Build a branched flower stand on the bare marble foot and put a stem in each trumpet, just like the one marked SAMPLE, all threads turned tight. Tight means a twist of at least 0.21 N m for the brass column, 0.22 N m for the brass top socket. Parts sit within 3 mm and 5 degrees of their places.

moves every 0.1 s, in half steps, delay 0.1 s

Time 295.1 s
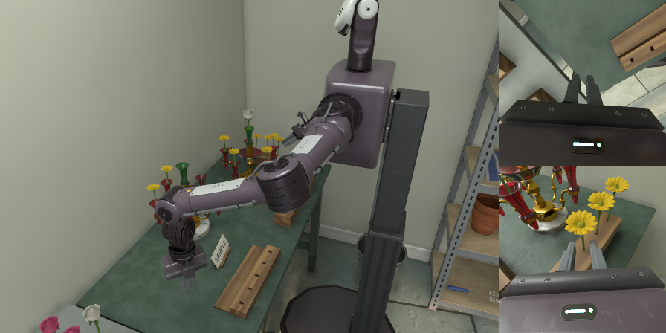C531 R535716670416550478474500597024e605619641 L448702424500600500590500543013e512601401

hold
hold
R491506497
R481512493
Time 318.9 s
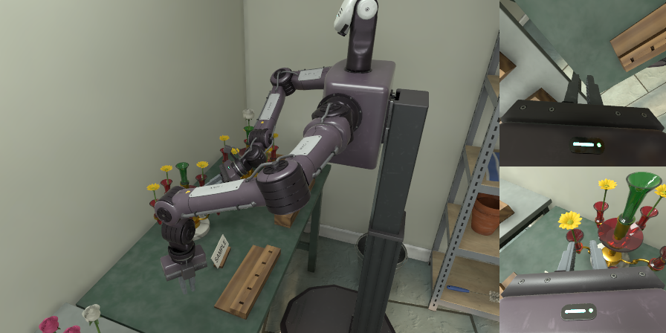C531 R454683528416551480477500597024e533609613 L448702423500600500590500543013e512601401

R536446589500506498500
R536446589500506498500
R535448587500506500500
R533448588500506500500
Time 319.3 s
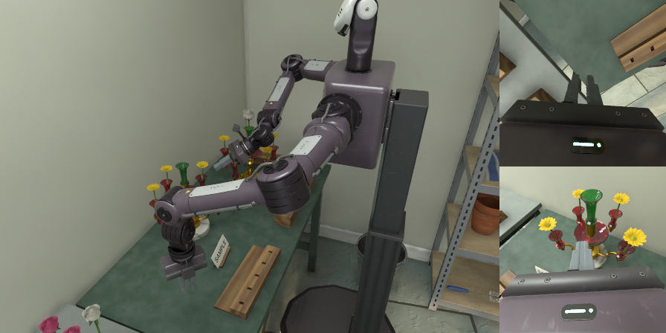C531 R461671547416551484481500598000e548600629 L448702423500600500590500543013e512601401

R533448588500506500500e578464552
R535446587500506500500e587464546
R535448587500506500500e590470539
R536448589500508500500
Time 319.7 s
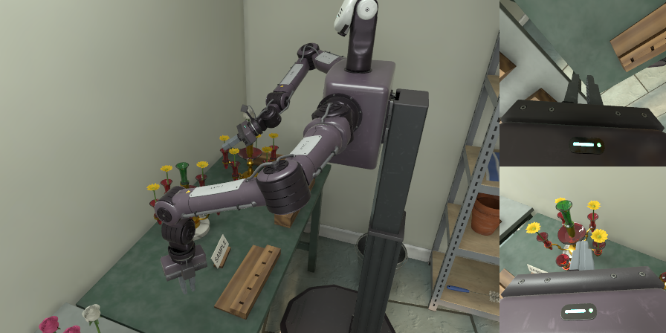C531 R469659566415551487486500599000e568593640 L448702423500600500590500543013e512601401

R535448587502506498500
R535448587502506498500
R535448587500506500500
R535448587500506500500
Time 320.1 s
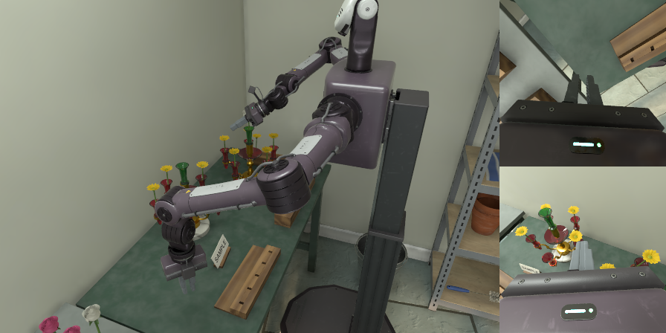C531 R476648586415552492490500600000e592592644 L448702423500600500590500543013e512602401

R536450589500506500500
R536452591500508500500
R536460591500508500500
R537476595500506500500
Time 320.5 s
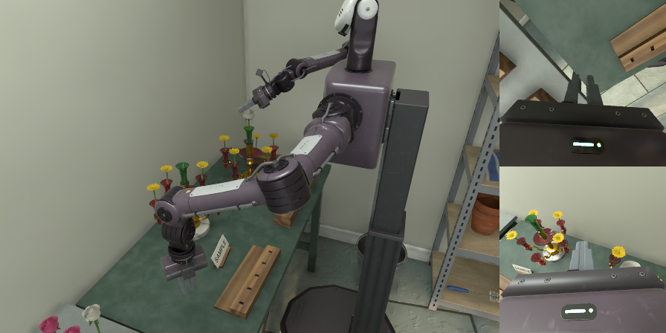C531 R484637605414552496496500600000e613596642 L448702423500600500590500543013e512602401

R539490599500506500500
R542498600500508500500
R540500601500508500500e549530475
R539508597500506500500
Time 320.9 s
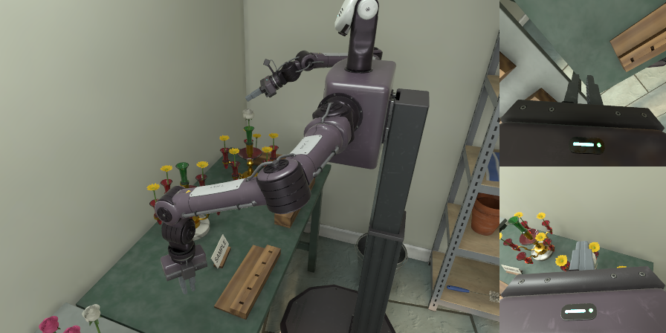C531 R492635627414552501501500600000e628603636 L448702423500600500590500543013e512602401

R536524589500506502500
R531558572500506500500
R524580557500506500500
R523590549e507506495
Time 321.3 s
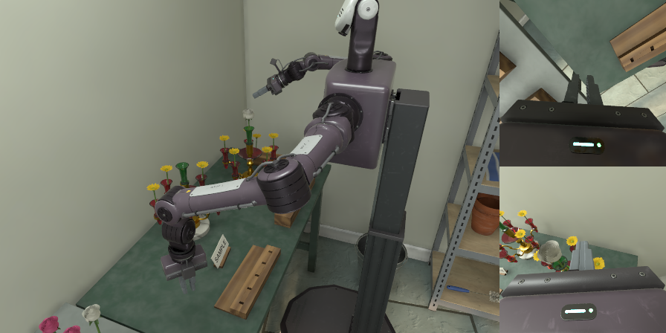C531 R499644645414552504505500600000e634606633 L448702424500600500590500543013e512602401

R522590547500504502500e498502500
R521588549e488482510
R522592547500504500500e475474519
R522590547e462478525
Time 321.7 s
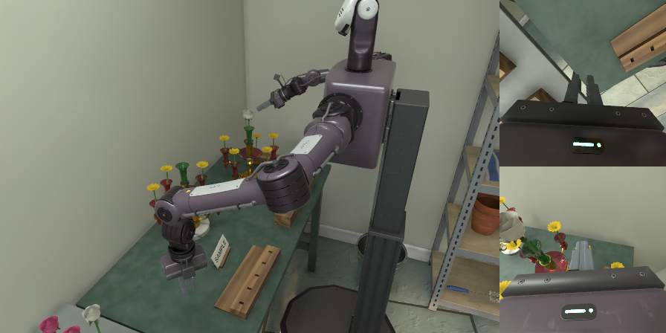C531 R503665656414551506507500600000e632604634 L448702424500600500590500543013e511602401

R520590545500504502524e454484526
R520592543
R520592543500504500500
R520592543500504500500e433516522
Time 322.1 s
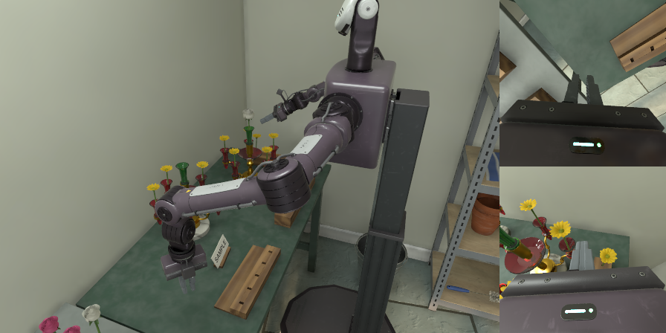C531 R507686666414551508510500600000e620602640 L448702424500600500590500543013e511601401

R519590541500504502500e432534518
R519590539e431546512
R512580536502504502500
R498564525
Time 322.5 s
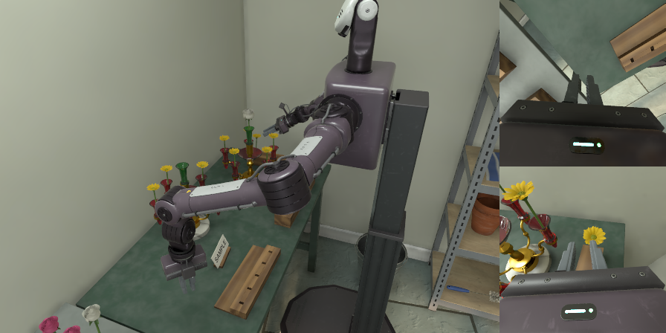C531 R511706676414550510512500599024e605611643 L448702424500600500590500543013e512601401

R484544515500502500500
R477528510
R481516505
R490506502
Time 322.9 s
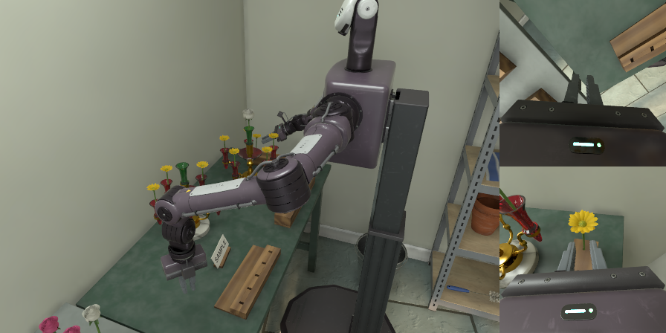C531 R507716679414550511513500599024e597618642 L448702424500600500590500543013e512601401

hold
hold
R492504499
R480512501
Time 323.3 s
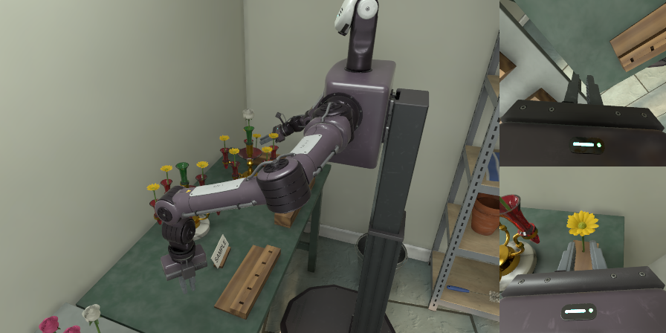C531 R506716680414550511513500599024e596619642 L448702424500600500590500543013e512601401

R474514502
R474514500
R478512500
R484510501
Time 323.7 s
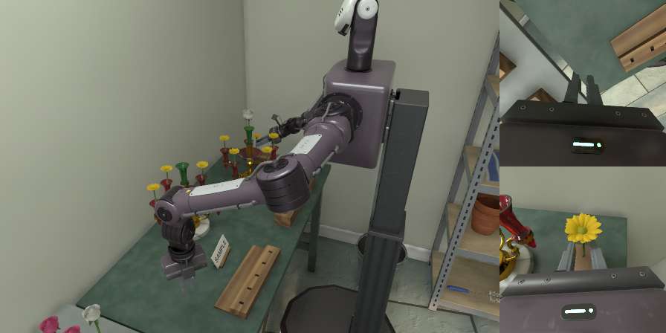C531 R500720680414550511513500599024e591624640 L448702424500600500590500543013e512601401

R492504499
hold
hold
R502498502500500500483
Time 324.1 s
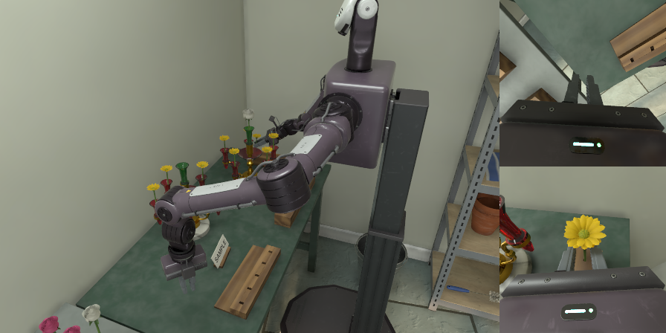C531 R498721680414550511513500599024e590625640 L448702424500600500590500543013e512601401

hold
hold
hold
hold
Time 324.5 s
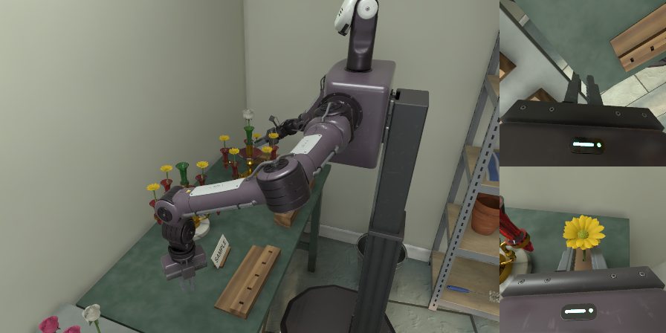C531 R498721680414550511513500599021e589625640 L448702424500600500590500543013e512601401

hold
R502496500
R502478500
R502458500
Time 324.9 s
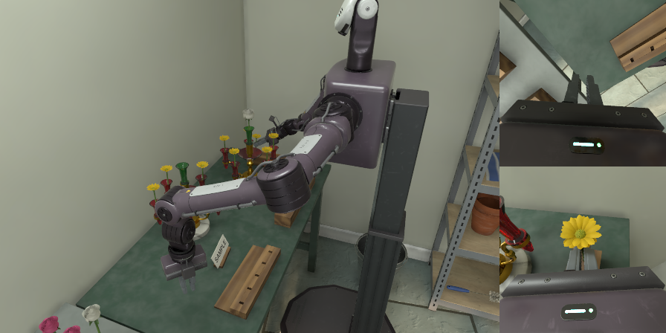C531 R498720680414550511513500599005e590623640 L448702424500600500590500543013e512601401

R502446500
R502444498
R502442498
R499440496
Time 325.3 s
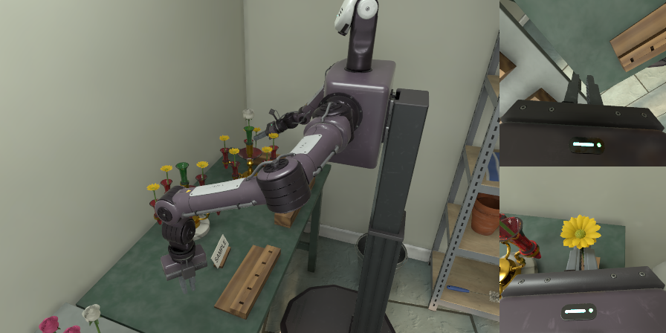C531 R498708680414550511513500599004e598614643 L448702424500600500590500543013e512601401

R490428491500498500500
R483416485
R481406481500498500500
R481400481500496500500
